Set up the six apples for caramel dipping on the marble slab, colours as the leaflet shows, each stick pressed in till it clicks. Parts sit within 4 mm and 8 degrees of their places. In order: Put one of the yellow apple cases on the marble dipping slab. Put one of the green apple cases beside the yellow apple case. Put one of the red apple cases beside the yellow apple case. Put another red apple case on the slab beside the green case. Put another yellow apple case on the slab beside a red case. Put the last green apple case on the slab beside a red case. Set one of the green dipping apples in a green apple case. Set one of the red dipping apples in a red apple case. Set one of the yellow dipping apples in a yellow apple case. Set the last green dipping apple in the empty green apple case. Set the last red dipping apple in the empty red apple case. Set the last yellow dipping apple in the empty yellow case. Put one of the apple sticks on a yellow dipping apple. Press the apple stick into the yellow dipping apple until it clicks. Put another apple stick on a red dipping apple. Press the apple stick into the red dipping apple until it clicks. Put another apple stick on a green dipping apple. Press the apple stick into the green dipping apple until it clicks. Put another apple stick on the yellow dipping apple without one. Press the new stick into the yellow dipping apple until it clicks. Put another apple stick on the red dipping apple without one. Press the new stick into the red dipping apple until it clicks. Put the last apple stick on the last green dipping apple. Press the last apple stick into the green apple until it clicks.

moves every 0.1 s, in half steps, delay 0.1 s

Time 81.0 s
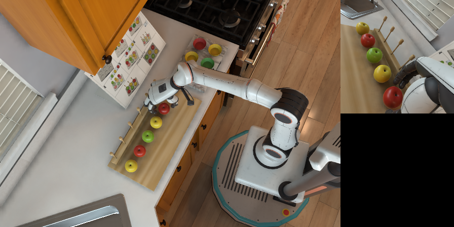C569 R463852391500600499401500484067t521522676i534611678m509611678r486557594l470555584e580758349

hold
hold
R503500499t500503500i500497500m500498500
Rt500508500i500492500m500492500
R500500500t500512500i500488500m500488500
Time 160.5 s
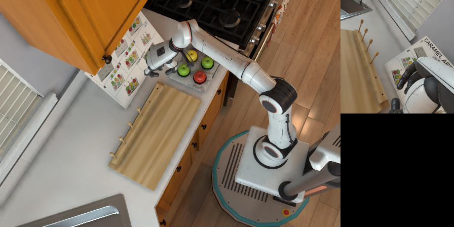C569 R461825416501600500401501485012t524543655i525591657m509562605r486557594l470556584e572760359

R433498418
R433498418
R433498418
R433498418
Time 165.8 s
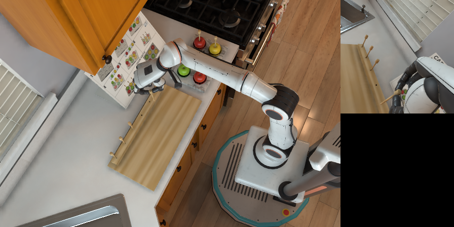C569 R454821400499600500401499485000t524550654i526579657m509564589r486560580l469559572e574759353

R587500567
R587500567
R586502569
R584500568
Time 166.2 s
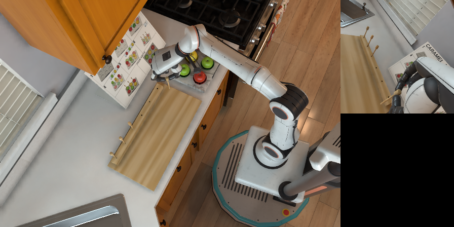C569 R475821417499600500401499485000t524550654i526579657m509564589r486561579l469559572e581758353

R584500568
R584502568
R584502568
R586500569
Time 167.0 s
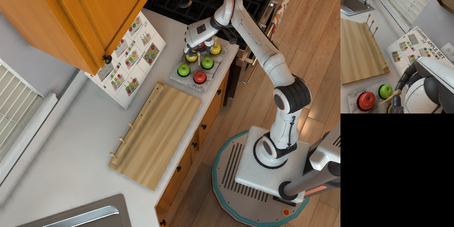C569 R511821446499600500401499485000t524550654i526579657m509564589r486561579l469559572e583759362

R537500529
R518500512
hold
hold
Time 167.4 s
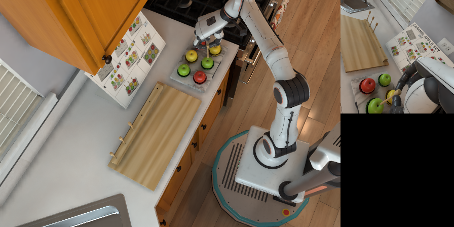C569 R518822452500600500401500485000t524550654i526579657m509564589r486561579l469559572e584760364

hold
hold
hold
R499500497
hold
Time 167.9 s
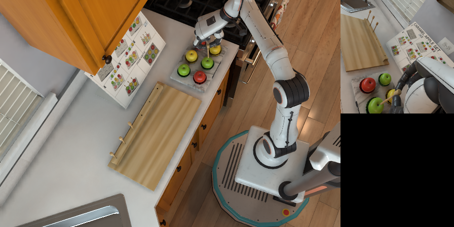C569 R517822452500600500401500485000t524550654i526579657m509564589r486561579l469559572e583760364

hold
hold
R498516499
R496530498
R496532498
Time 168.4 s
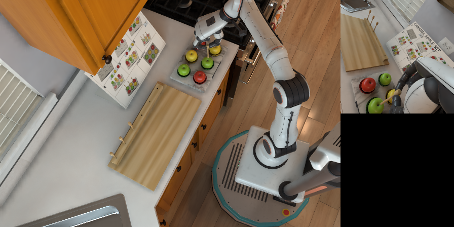C569 R517824452501600500401500485000t524550654i526579657m509564589r486561579l469559572e583760365

R501526498
R504520500
R506518501
R507514499502500501500
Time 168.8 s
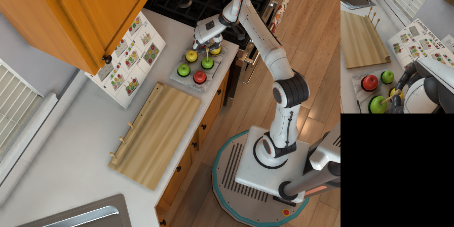C569 R517829452500600499401500485000t524550654i526579657m509564589r486561579l469559572e583760365

R505512498
hold
hold
hold
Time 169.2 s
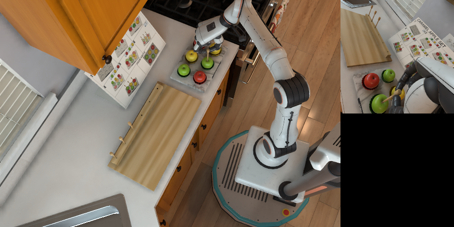C569 R518832452500600500401500485000t524550654i526579656m509564589r486561579l469559572e584760364

R501502498t501505498i501494497
R501504498t500500499i500499500
Rt500499500i500501500
Rt500499500i500502500
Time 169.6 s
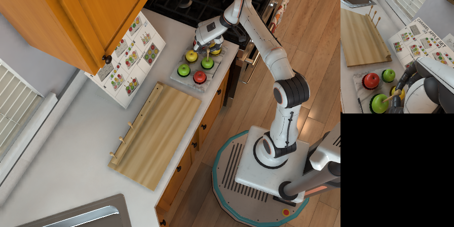C569 R518832452500600500401500485002t524549654i526580656m509564589r486561579l469559572e584760364

Rt500498500i500502500
R501494498t500497500i499503500
R501470498t500493500i498509500m500498506r500500504l501498505
R505448498t500495501i499508500m500497510r500498505l500498505
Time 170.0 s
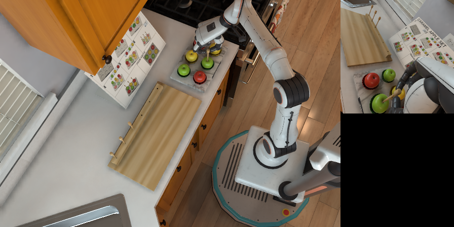C569 R518831452500600500401500485006t524546654i526583656m509564589r486561580l469559572e584760364

R525458500t500498501m500497511r500497510l501498508
R542482502m500500509l501498506
R533504502m500501506r500500505l500500504
R512516499m500500503r500500503l500500502
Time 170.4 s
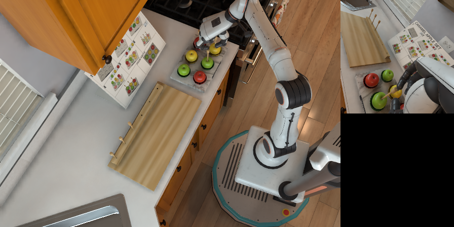C569 R524825453500600501401500485012t524543655i525590656m509562603r486558590l469556581e585759363

R501524498m500500502r500500503l500500503
R500528500l501500502
R502532501i499503503r500499502l501499502
R502536501i498505505
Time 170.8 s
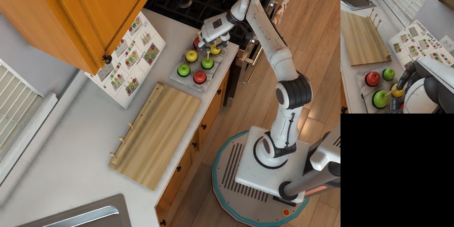C569 R524828453499600500401499485010t524543655i526587653m509562605r486558593l470556584e585759363

R500526500i498505505
Ri498506505
Ri498507506
Ri498508506
R502514501
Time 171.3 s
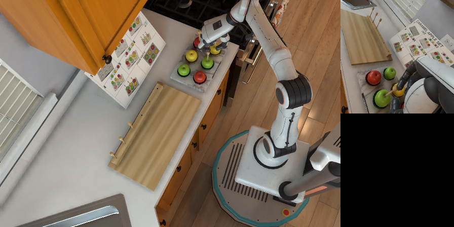C569 R524830453499600500401499485010t524543655i525587654m509562605r486557594l470555585e585759363

R500500500i498509507
R494486494
R468480471i498507505
R440480447i499503501
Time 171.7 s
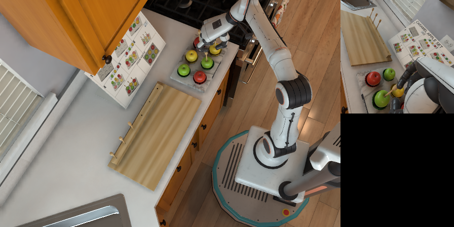C569 R523828452499600500401499485014t524543655i523595661m509562605r486557594l470555585e585759363

R420484432i501496497
R418492429i501494496
R417498426i501495497
R415498425i501497498
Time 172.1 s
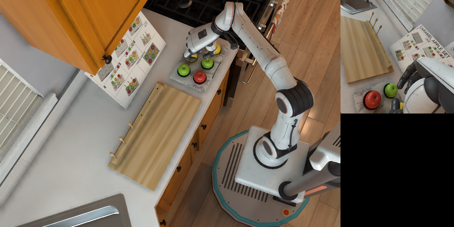C569 R506825437501600500401501485013t524543655i524592658m509562605r486557594l470555585e585758356

R414498427
R418498429
R418498429
R416498428498500504500
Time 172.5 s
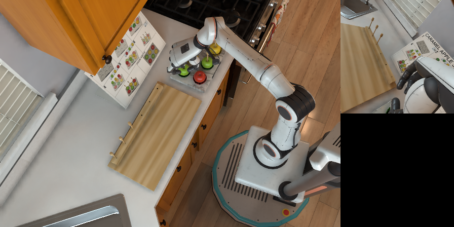C569 R485825419501600501401502485012t524543655i525590657m509562605r486557594l470555585e584757350

R414498427
R418498429
R418498429
R416498428
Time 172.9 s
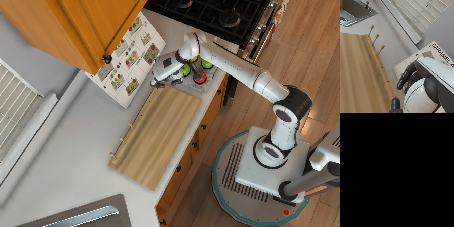C569 R467825403502600500401501485012t524543655i525590657m509562605r486557594l470555585e581758350

R414498427
R416498428
R416498428
R418498429
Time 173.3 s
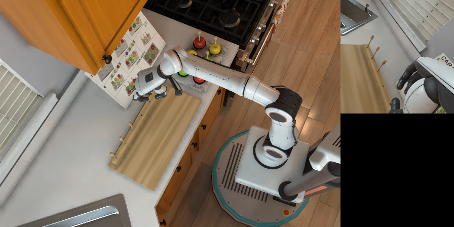C569 R449825387501600500401501485012t524543655i525590657m509562605r486557594l470555585e573759351

R417498431
R417500431
R421510435
R433524444
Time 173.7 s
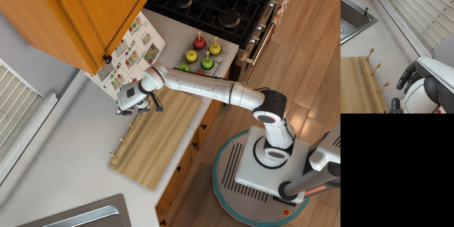C569 R433825374501600500401501485012t524543655i525590657m509562605r486557594l470555585e565761352

R462534466
R488534489
R502518501
hold
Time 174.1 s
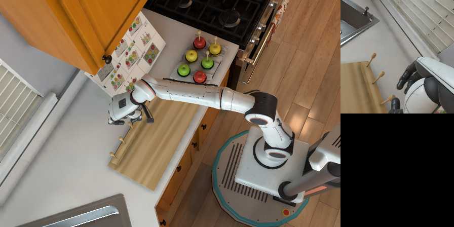C569 R425832367501600500401501485012t524543655i525590657m509562605r486557594l470555585e558763351

hold
R502500501500500500500
hold
hold
